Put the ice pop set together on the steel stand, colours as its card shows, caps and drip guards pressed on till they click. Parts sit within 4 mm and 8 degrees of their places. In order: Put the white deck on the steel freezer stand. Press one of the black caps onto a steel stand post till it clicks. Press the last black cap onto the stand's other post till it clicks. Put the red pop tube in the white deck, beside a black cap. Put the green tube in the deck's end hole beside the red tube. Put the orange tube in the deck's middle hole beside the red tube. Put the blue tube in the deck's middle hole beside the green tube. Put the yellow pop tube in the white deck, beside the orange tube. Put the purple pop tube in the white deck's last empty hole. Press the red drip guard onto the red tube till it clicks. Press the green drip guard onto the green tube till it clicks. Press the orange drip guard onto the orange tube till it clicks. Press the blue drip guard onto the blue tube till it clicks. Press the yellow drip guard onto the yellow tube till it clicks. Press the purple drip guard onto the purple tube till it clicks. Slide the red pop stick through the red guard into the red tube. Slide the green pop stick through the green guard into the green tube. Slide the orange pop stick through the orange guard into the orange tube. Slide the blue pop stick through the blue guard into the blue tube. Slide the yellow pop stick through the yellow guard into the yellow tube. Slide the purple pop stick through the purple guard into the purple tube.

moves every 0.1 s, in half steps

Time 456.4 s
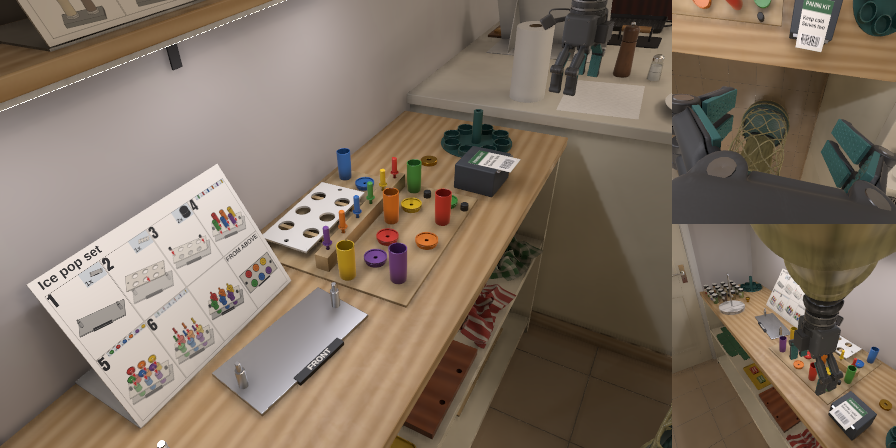C536 R615612513500600500567500574112e724503522

hold
B500500503
R500500500 B500500509
B500500518
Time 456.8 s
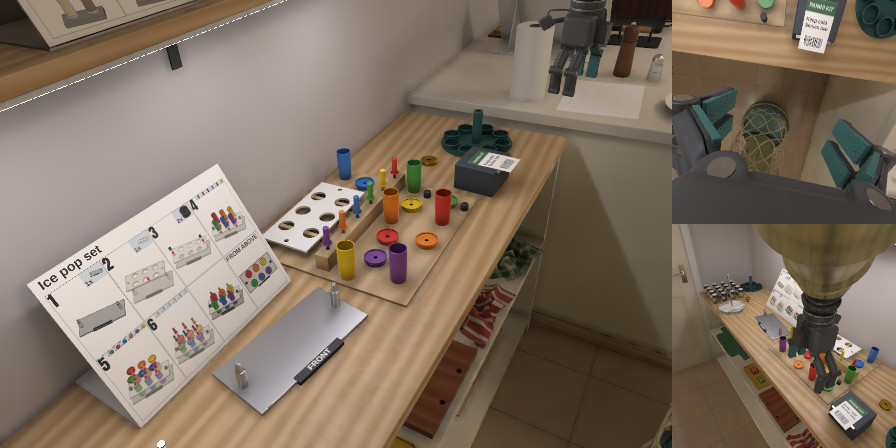C536 R613611511500600500565500576112e723503522

B500500527
R496500496 B500500536
B500500545
B500500552
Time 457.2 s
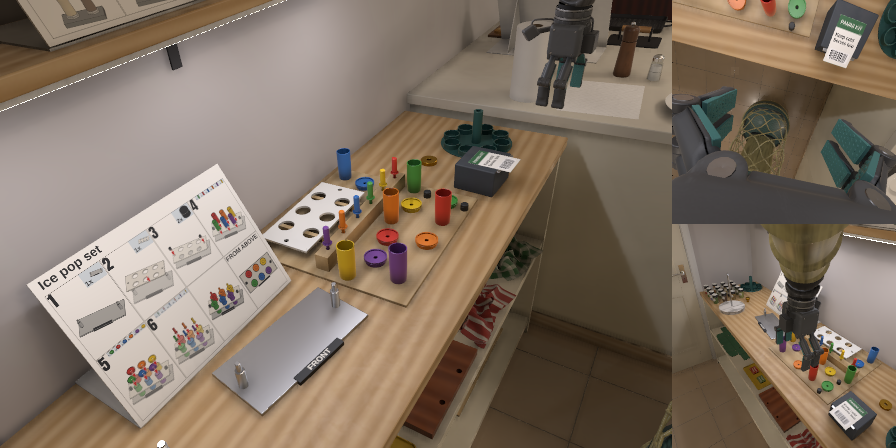C536 R601612496500600500556500583112e709503521

B500500559
B500500565
R498500498 B500500570
B500500574
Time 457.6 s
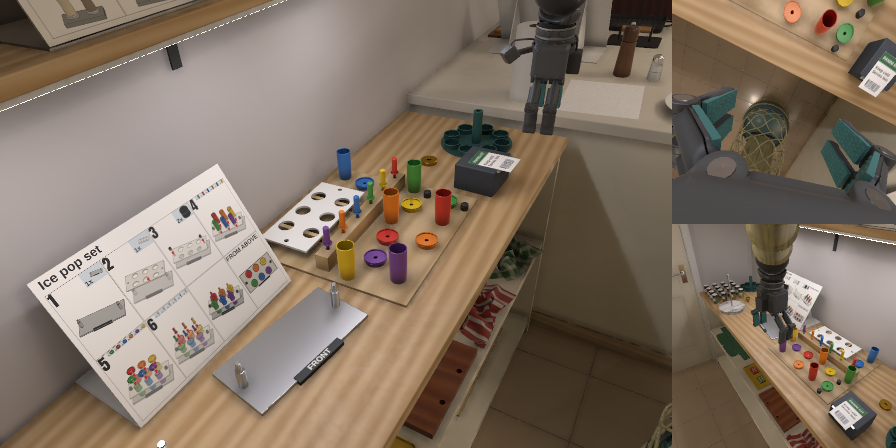C536 R584612469500600500538500593112e686503515

B500500577
B500500579
B500500581
B500500582
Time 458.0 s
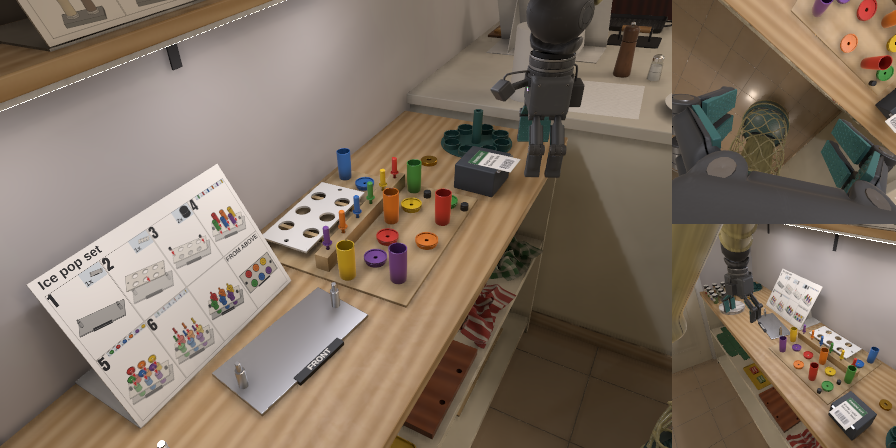C536 R572612432501600500515500599112e660503502

B500500580
B500500578
B500500575
B500500570
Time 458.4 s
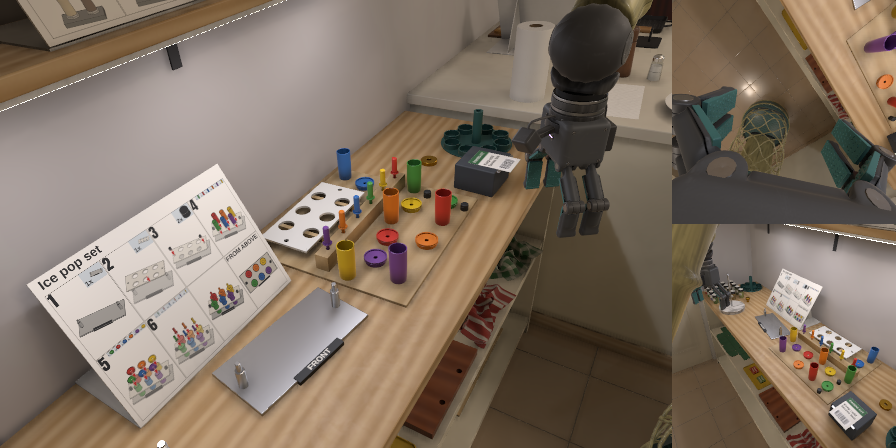C536 R569612395500600500491500600112e638502483

B500500565
B500500558
B500500552
B500500545
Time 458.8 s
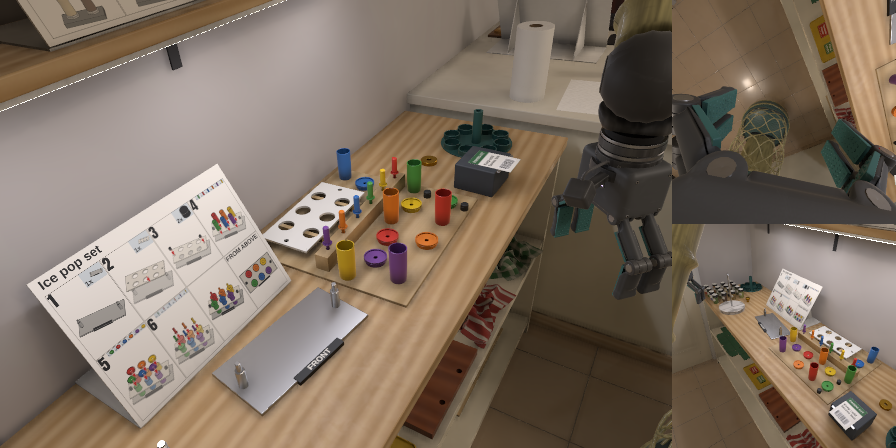C536 R572612368500600501474500597112e625502465

R501500502 B500500536
B500500527
B500500519
R499498503 B500500510
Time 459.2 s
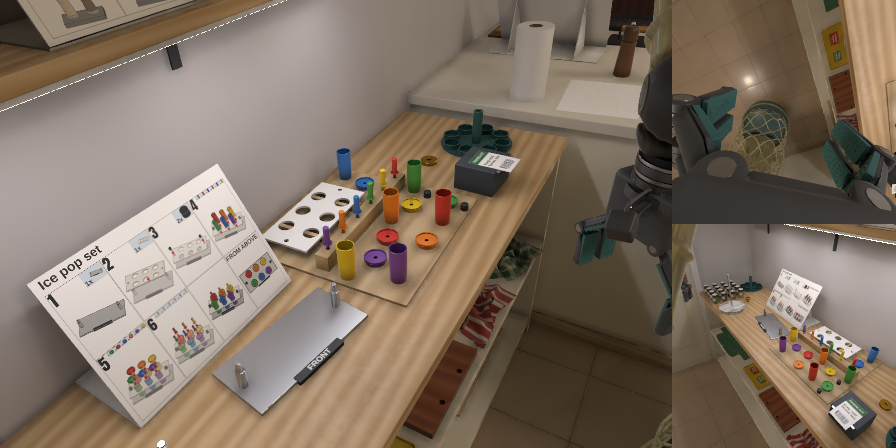C536 R575612356500600501467500594112e619502456

R499498503 B504500502
B513500499
B524500499
B536500500
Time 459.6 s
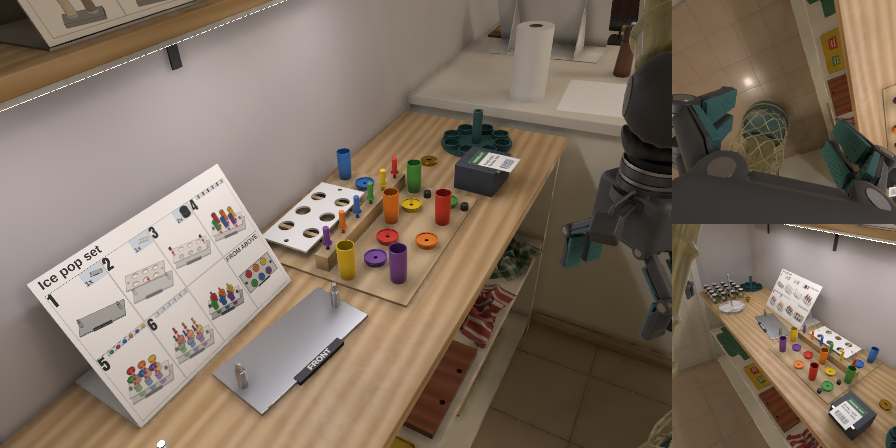C536 R568611354500600500467500594112e614502454

B546500500
B553500499
B558500500
B561500500
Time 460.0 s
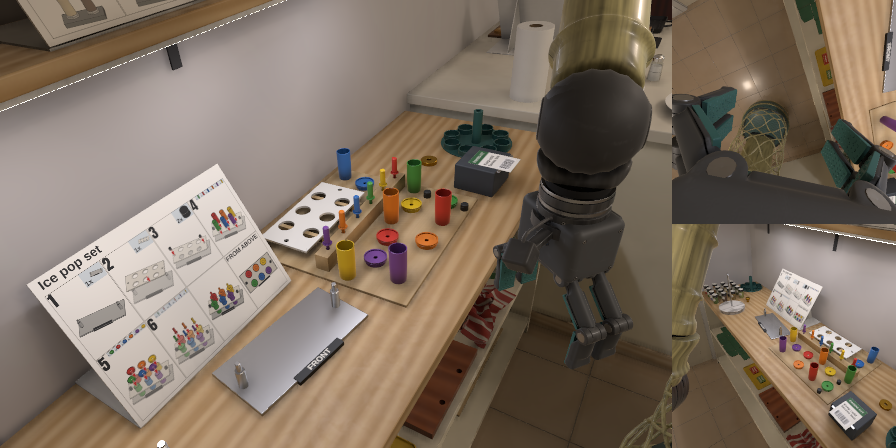C536 R545611346500600500467500594112e593502447

R499502498 B560500500
B556500500
B550500500
B542500500
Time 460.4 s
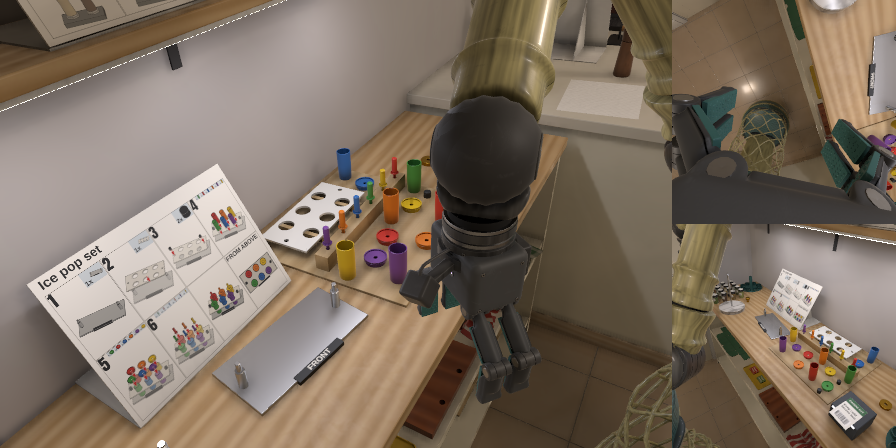C536 R523612339500600500467500594112e569503439

B531500500
B519500500
B508500499
B501500492
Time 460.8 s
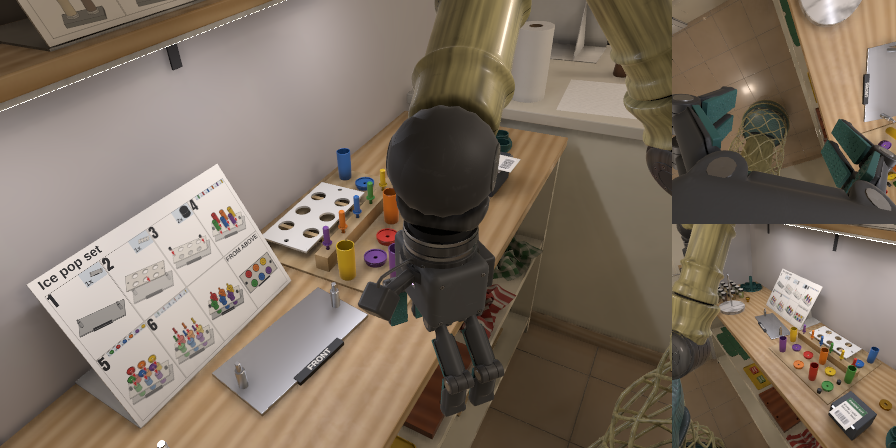C536 R516612337500600500467500594112e561503436

B499500479
R499500503 B500500466
B500500455
R500500503 B499500445
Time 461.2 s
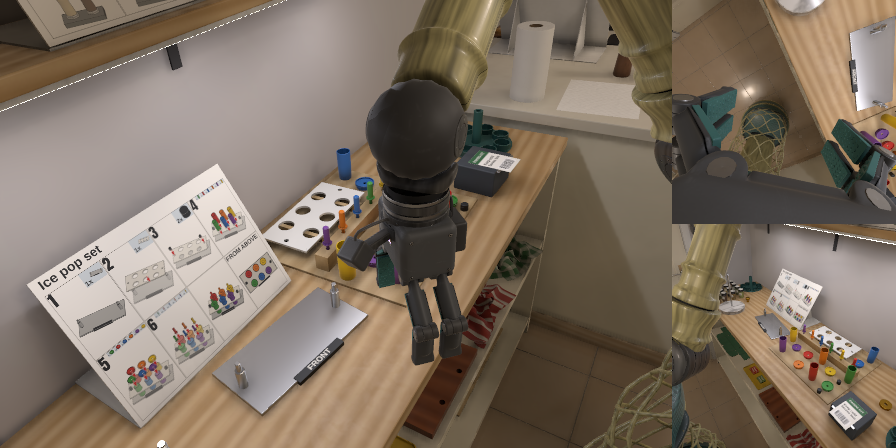C536 R512612351500600501476500597112e567502446

R504498502 B499500436
B500500430
B500500426
R499500501 B500500425
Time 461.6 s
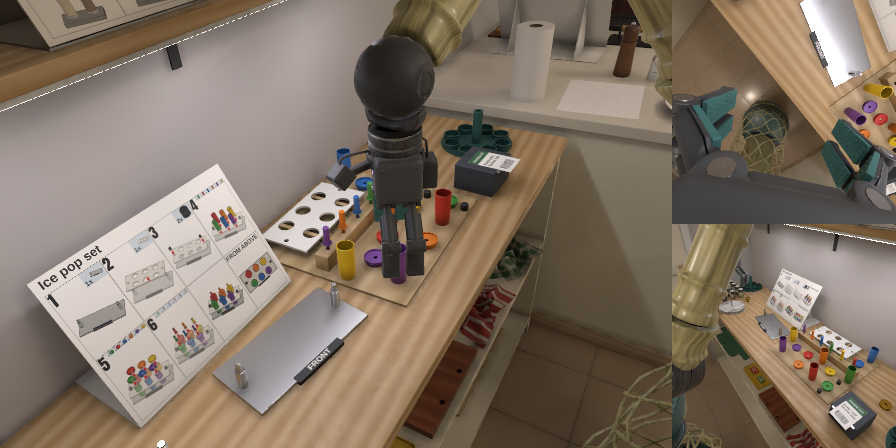C536 R510612389500600500500500600112e583502466

B500500426
B500500431
B500500436
B500500444
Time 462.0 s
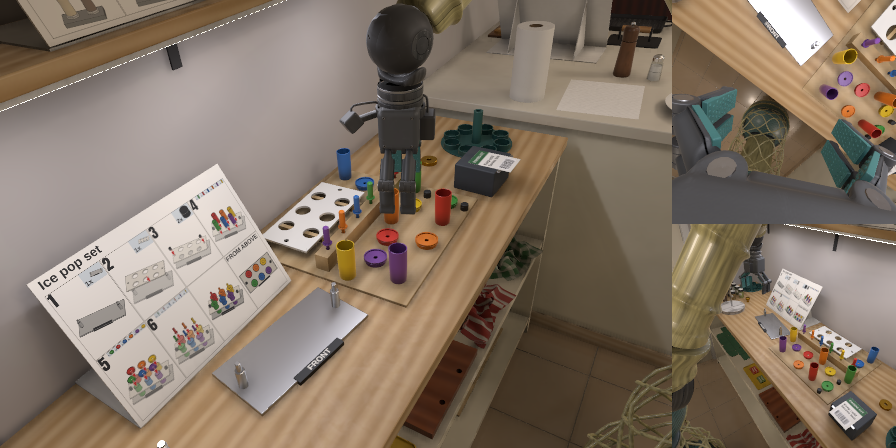C536 R516611422500600500520500598112e603503483

R499500497 B500500453
B500500465
R500500496 B500500479
B500500491
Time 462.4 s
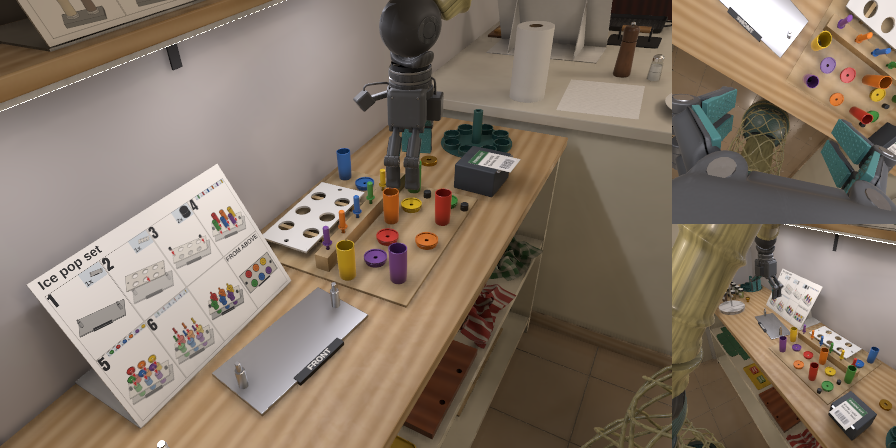C536 R520611435500600500529500596112e615502489

R498500495
hold
hold
R500500500
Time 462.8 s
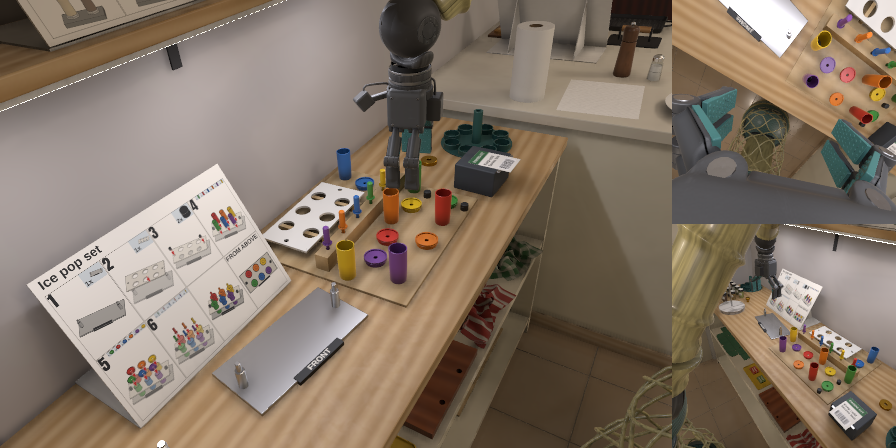C536 R520611435500600500529500596112e615502489

hold
hold
E492502
E470507
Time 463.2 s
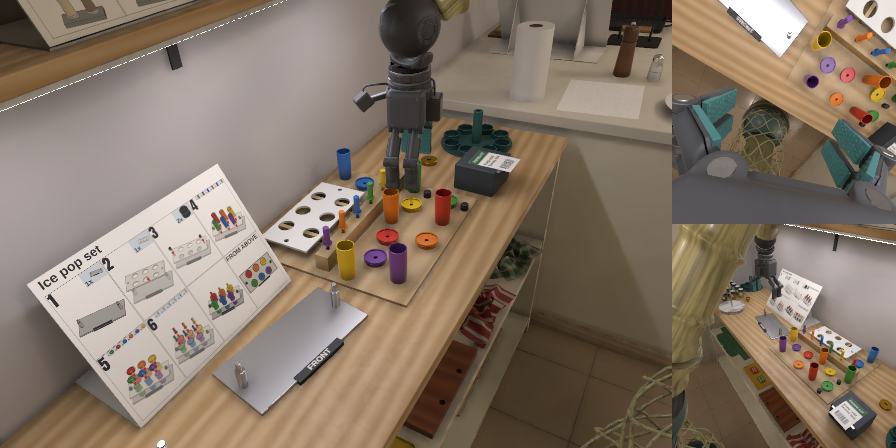C536 R520611435500600500529500596112e615502489

E437516
E404524
E379530
E368532
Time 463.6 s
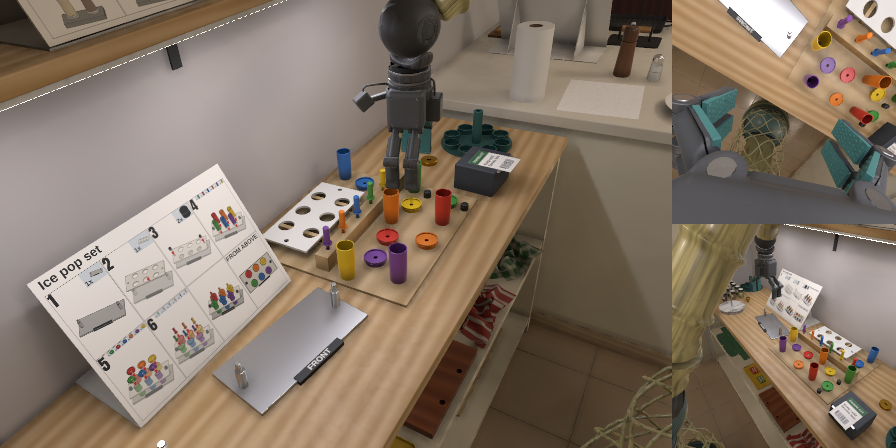C536 R520612435500600500529500596112e614502489

E373531
E393526
E426518
hold
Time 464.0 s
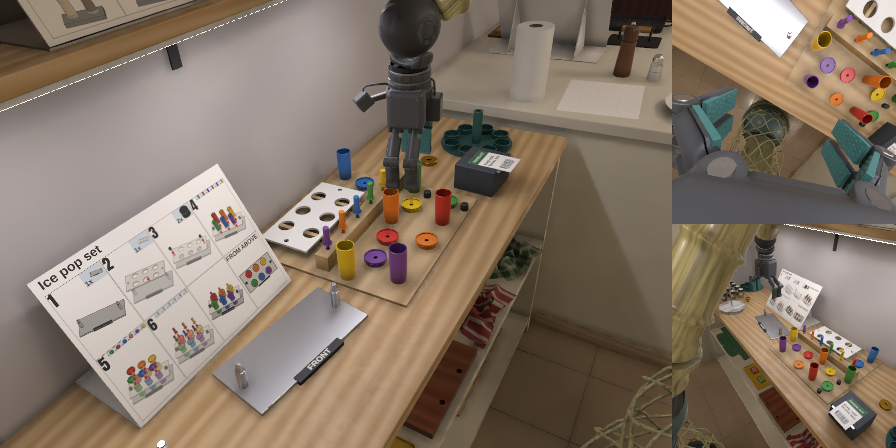C536 R520612435500600500529500596112e614502489

hold
hold
hold
hold
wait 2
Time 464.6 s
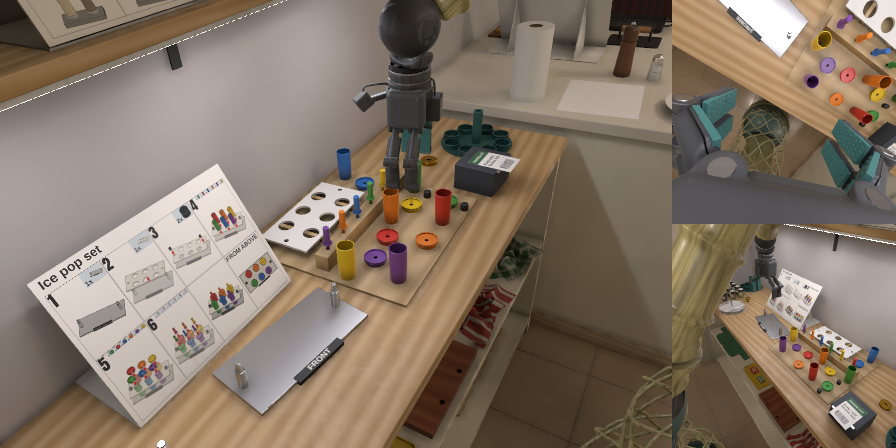C536 R520611435500600500529500596112e614502489

R490508515499494498500
R478518534500486496500
R465528552498480492500
R458532563498474489500
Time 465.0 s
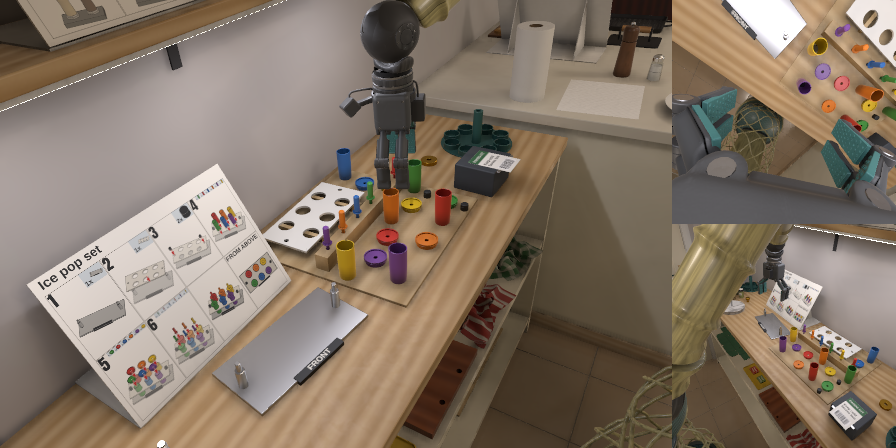C536 R514616443505600499517500599112e610507494

R452538574499464487500e446564550
R446542582500456484500e437574548
R441548589502450480500e432574534
R438548593504448479500e430572519
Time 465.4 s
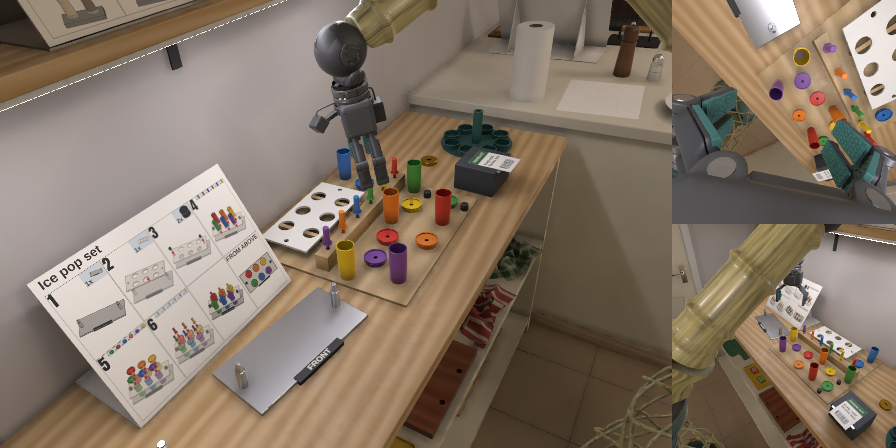C536 R502625462518598503482500598112e597523504

R441546589507448480500e432566507
R442544588510446481460e436562497
R442544588511446482460e438558489
R439546590513446483460e440556484
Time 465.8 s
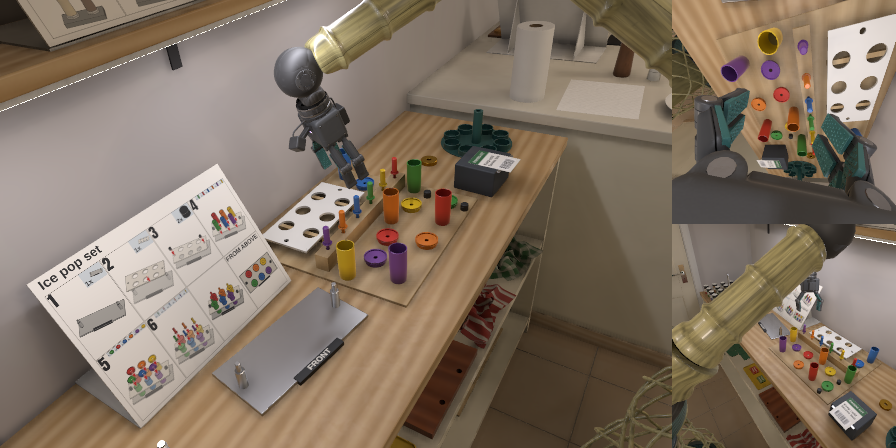C536 R489635482529594518445501583081e583537505

R438546593514446485465e443554482
R438548593515448487500e450552481
R439548590517452490500e455552482
R441548587517460493500e460552486
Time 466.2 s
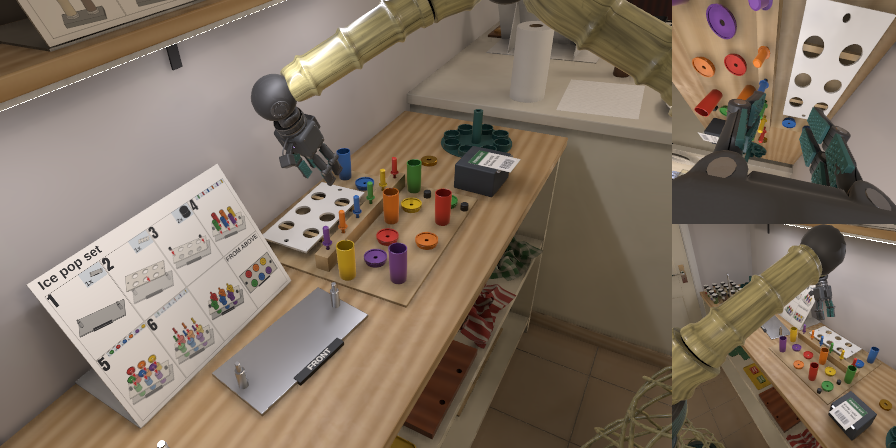C536 R475646502528588537419501558057e571550501

R450546573511474496500e468548493
R458542559507486500500
R471536542504494502500
R481528527
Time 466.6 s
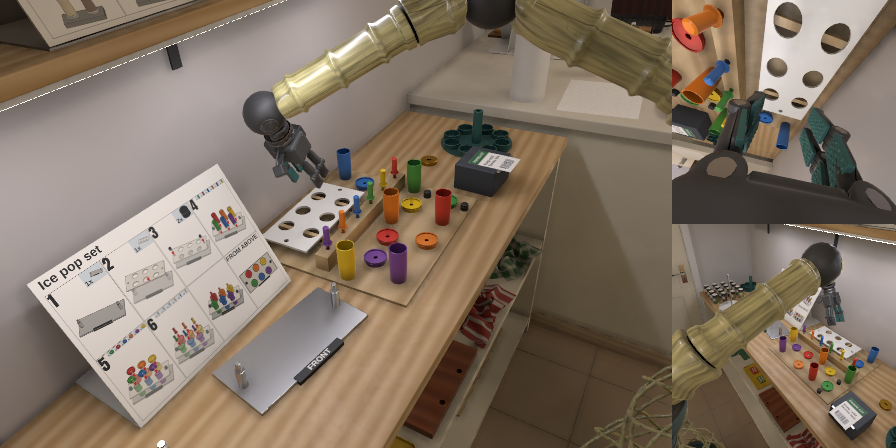C536 R468656514526587543414501550057e565560501

R487520514
R492516507
R495514503
R497508502
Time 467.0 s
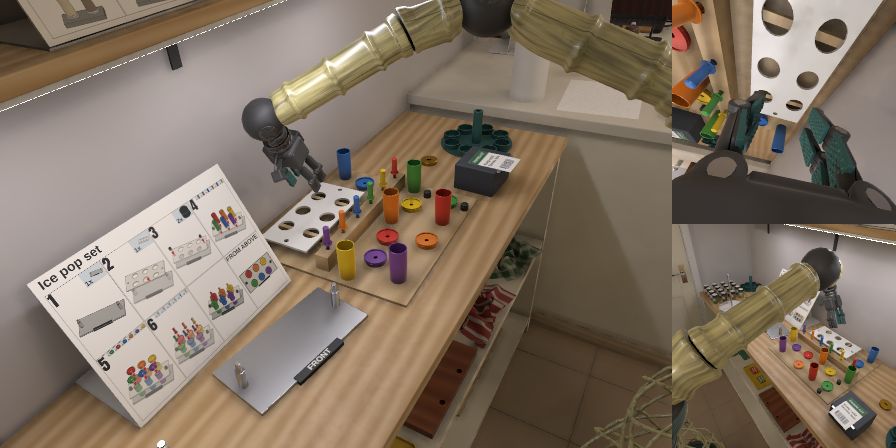C536 R466659516526587543414500550057e563564500

hold
hold
hold
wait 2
R502500499
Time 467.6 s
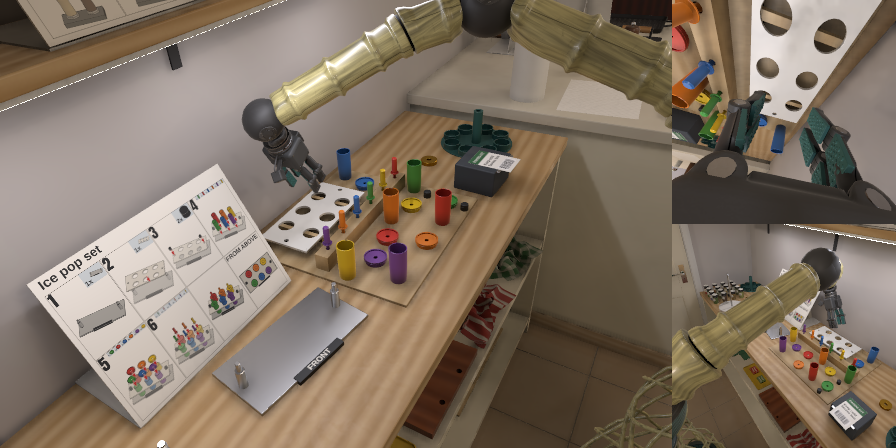C536 R466659516525587543414500550057e563564500

hold
hold
hold
R505518504
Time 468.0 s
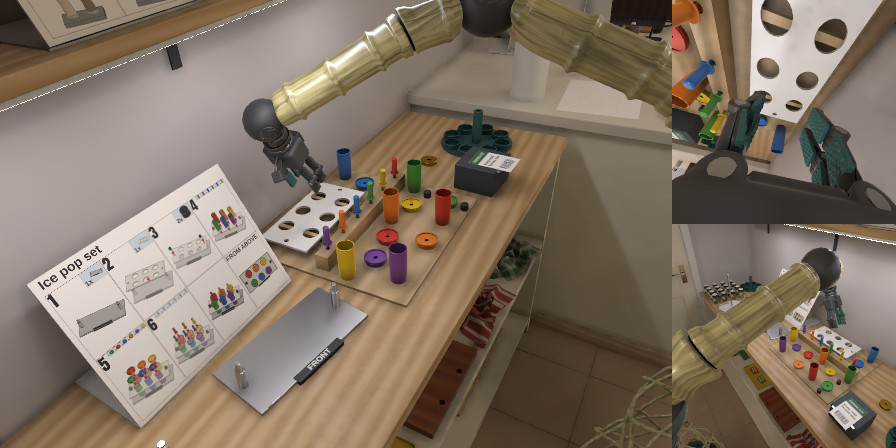C536 R466660516525587543414500550057e563564500

R509538508
R514550513500502500500e497524515
R514554513e498526517
R512558509e495528512
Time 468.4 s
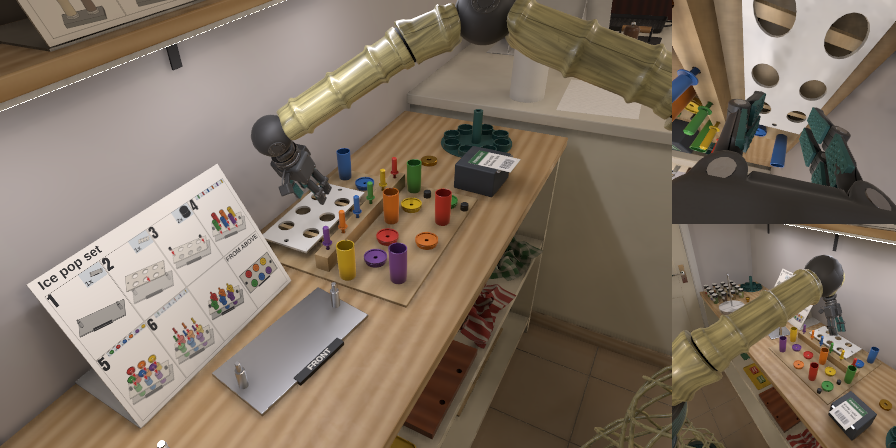C536 R469671519526587543414500551057e563568503

R507556505e491528505
R504550502e492526502
R502540499e491524501
R500528500
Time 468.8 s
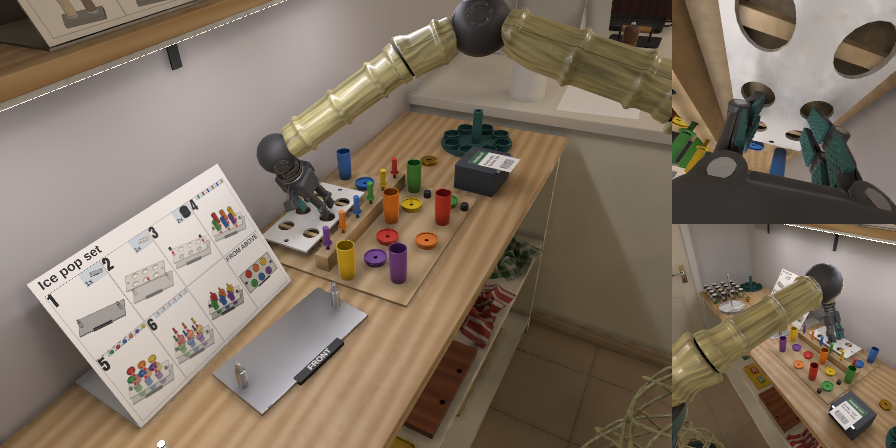C536 R470681519526587543414500551057e561574504

R500518500
hold
R501500497
R501498497500500500460
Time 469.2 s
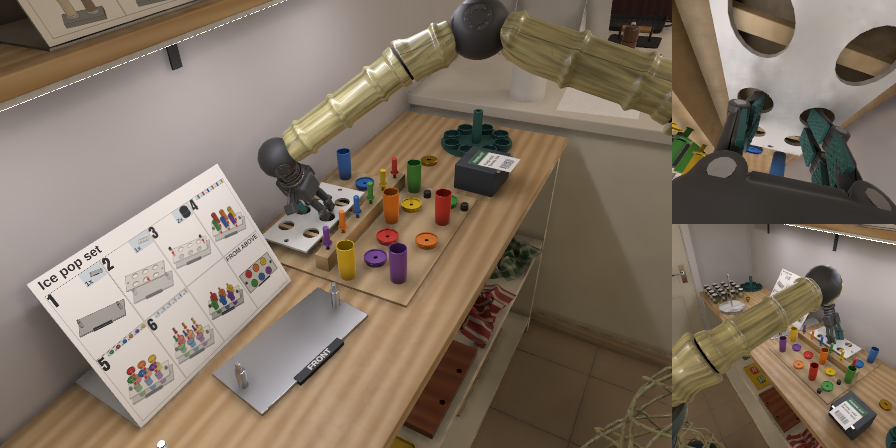C536 R470683519525587543414500551057e561575503

R500500500500500500460
R500500500500500500460
R500500500500500500460
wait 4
R502480499
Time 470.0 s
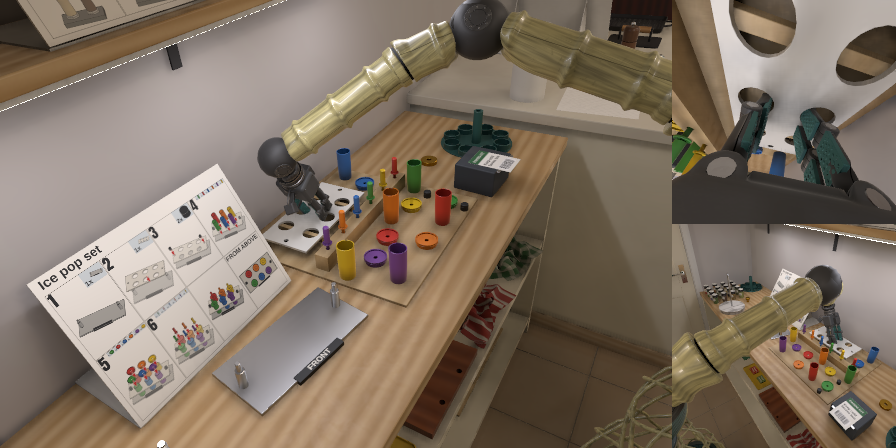C536 R469683519526587543414500551039e561575503

R501456497
R501432495
R506420490e518456503
R513408479e525444504
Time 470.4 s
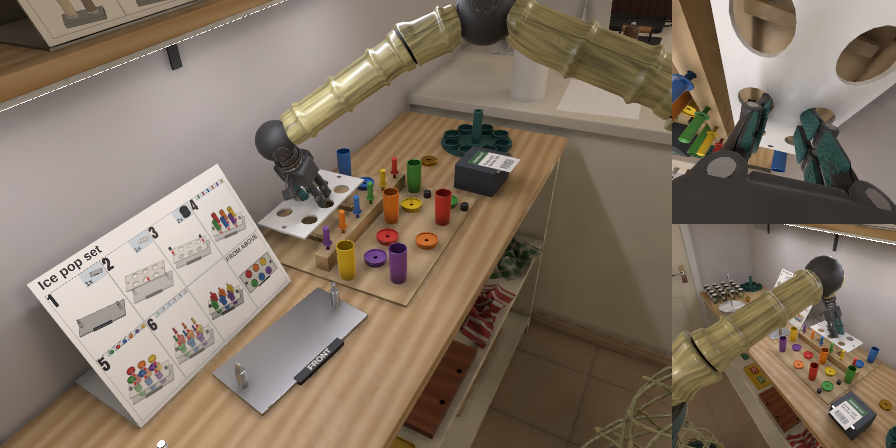C536 R470670518525587543414500551039e564567504

R522404466e527434498
R539412443e532428495
R552426422499504498500e535428493
R562452407499506498500e531438489
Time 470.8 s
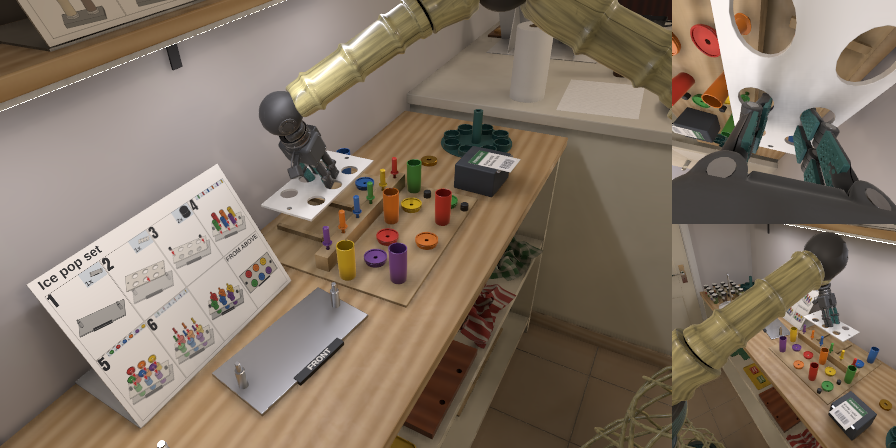C536 R478652507525587543414499551039e571552503

R562476400499506498500e522450485
R556494392499508498500e508462474
R544498385499508498500e496472465
R524500378499508498500e482486453
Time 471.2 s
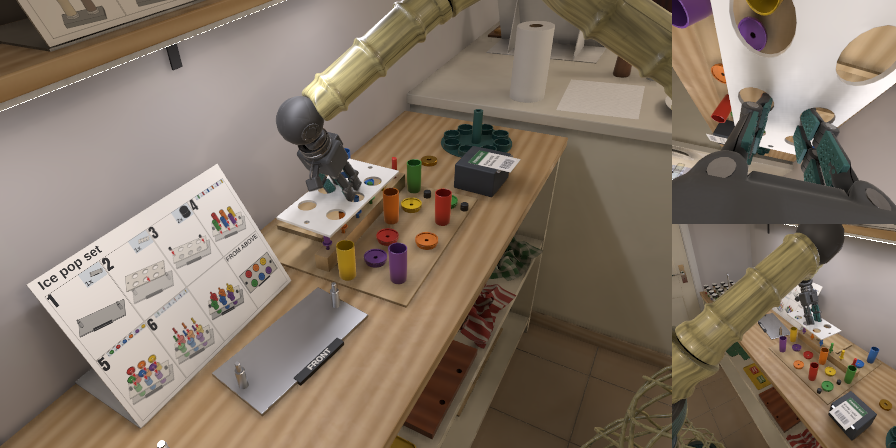C536 R490649484527587542417499555039e574542498

R504498378499508498500e469496442
R485500377499508498500e457506430
R468502380500508500500e452516424
R454502384500506500500e449528419
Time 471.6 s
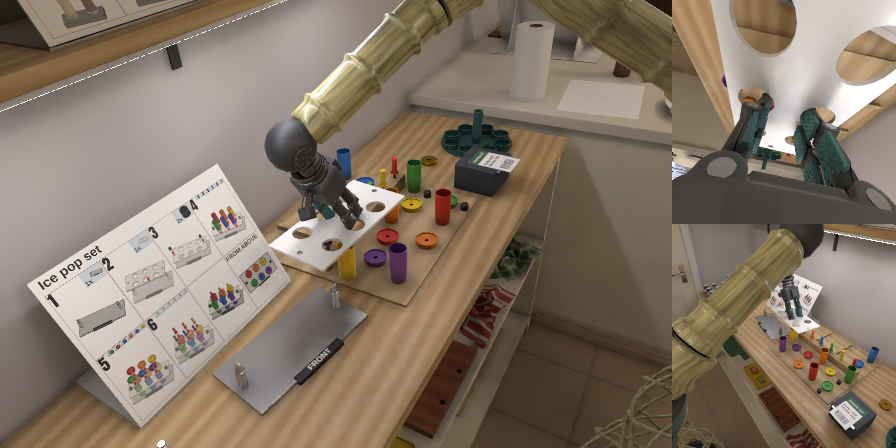C536 R488649458530586540420500560039e566543483

R447502388500506500500e447536415
R440506392498506501500e448542414
R438512397498504501500e449548412
R441522402500502500500e452556412
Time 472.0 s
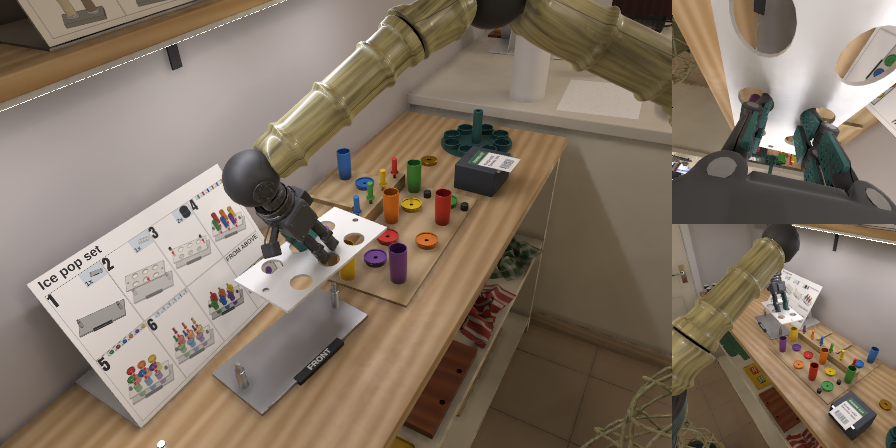C536 R477650437532586538423501564039e554552464

R445534409501502502500e457564417
R457546430
R470552452
R484546472
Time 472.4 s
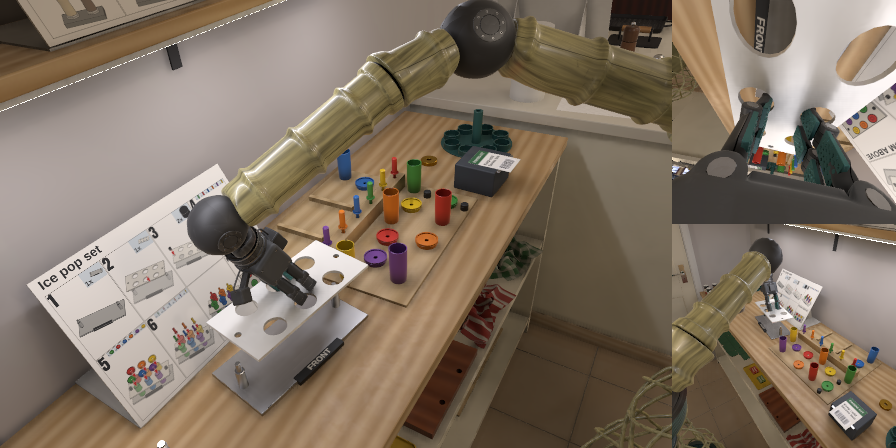C536 R465659418533586538424500565039e546566449

R492538486
R497528495
R499522498
R500514500
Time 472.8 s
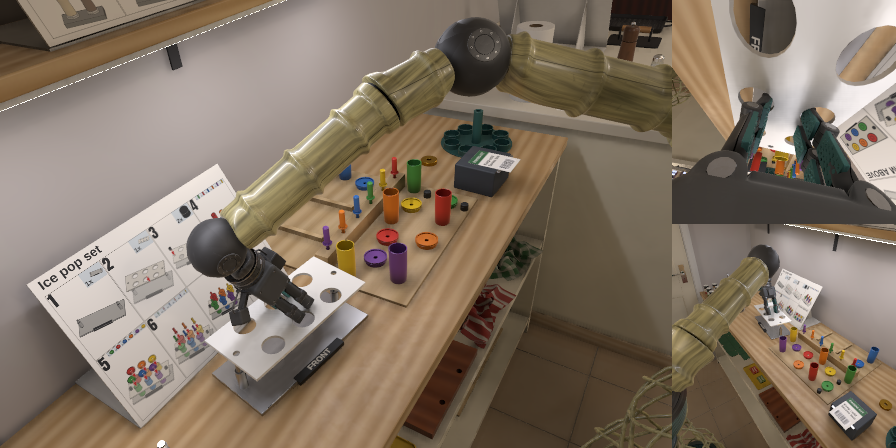C536 R464666416533586538424500565039e544570446

R500508500
R500504500
hold
hold
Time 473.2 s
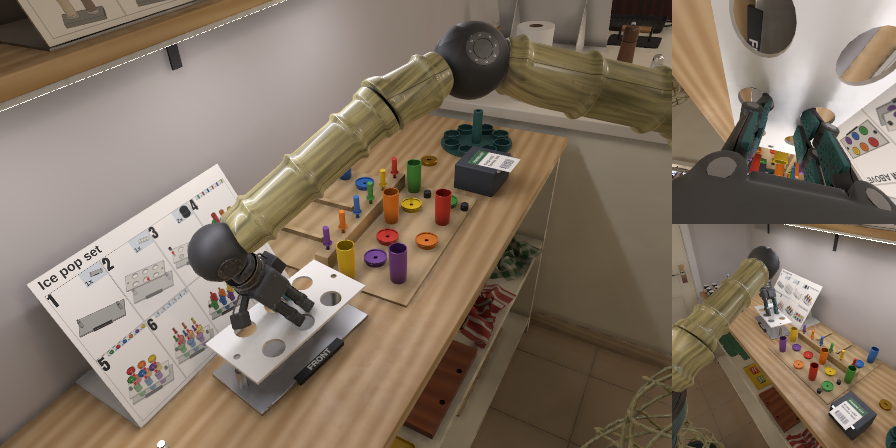C536 R464668416532586538424500565039e544571446

hold
hold
hold
R502496499
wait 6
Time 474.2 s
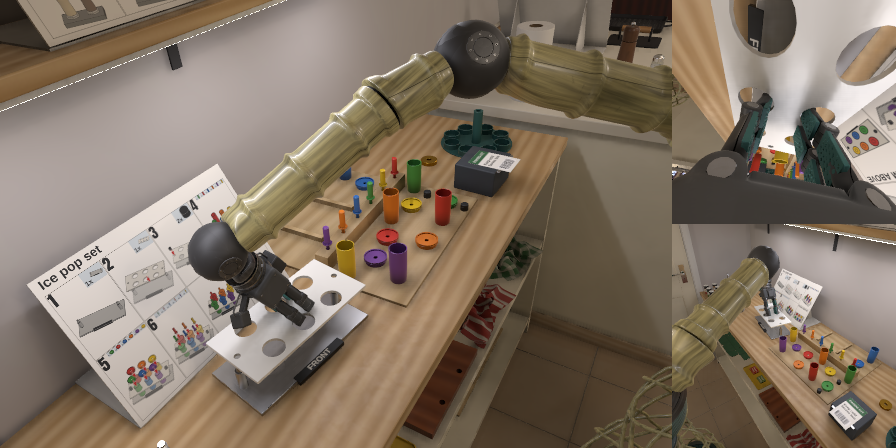C536 R464667416532586538424500565039e544571446

R500502500
R498506501
R497508502498500501500
R498510501
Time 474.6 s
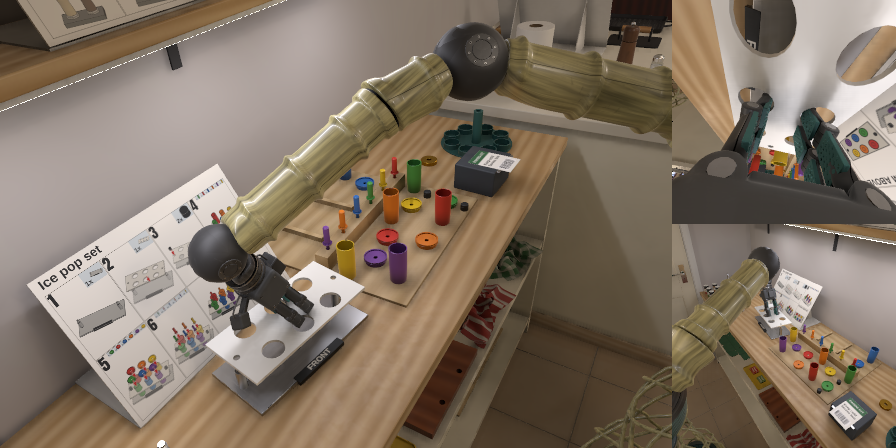C536 R464669417532587538424500565039e544572446

R499510503498502501500
R501510502e497508506
R500508500e497510506
R500510500
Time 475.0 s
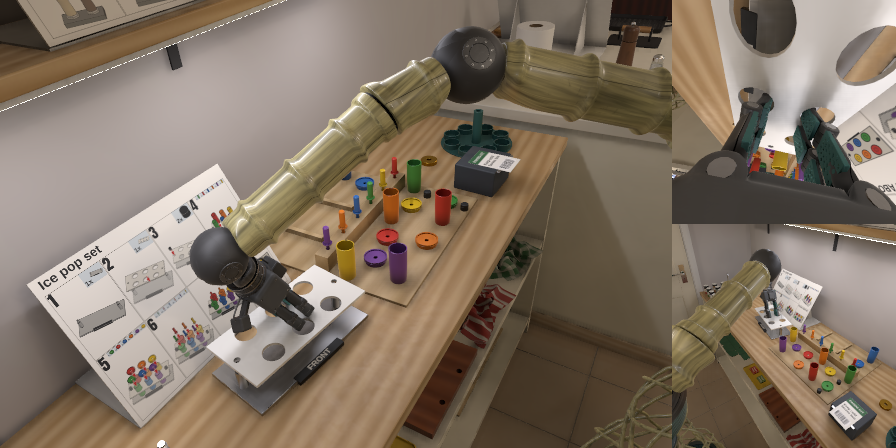C536 R464671417532587537424500565039e543573447

R500510500
R500508500
R500508500
R500508500
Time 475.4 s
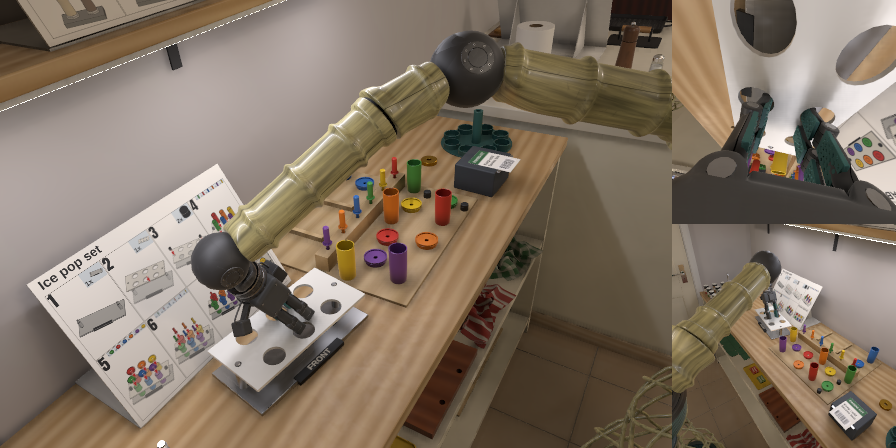C536 R464674417532587537424500565039e543575447

R500510500
R500510500
R502508499
R502508499
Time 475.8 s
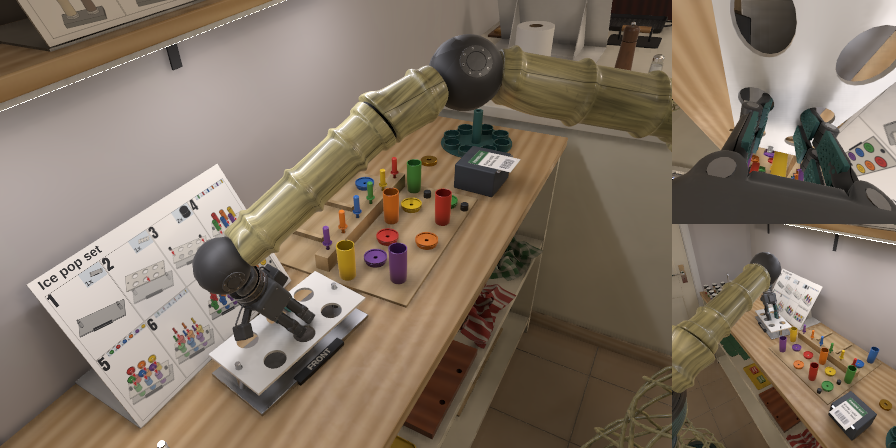C536 R464676417532587537424500565039e543576447

R502510499
R500514500
R500500500
hold
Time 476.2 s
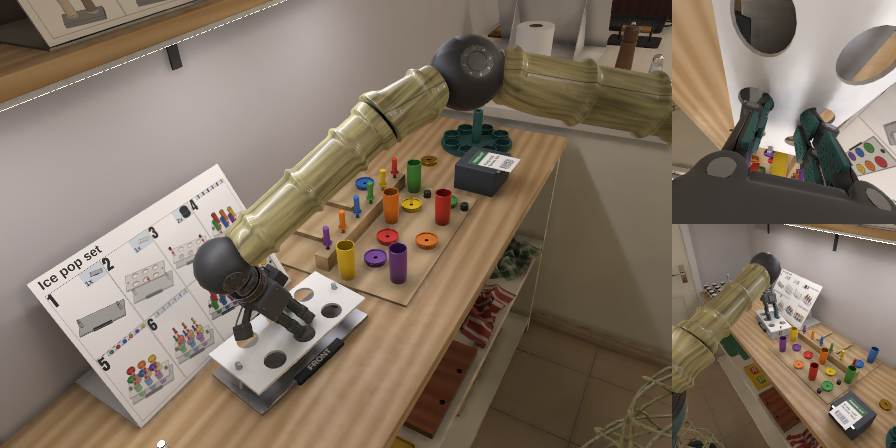C536 R463676417532587537424500565039e543576447

hold
hold
hold
hold
R500500500500500500518
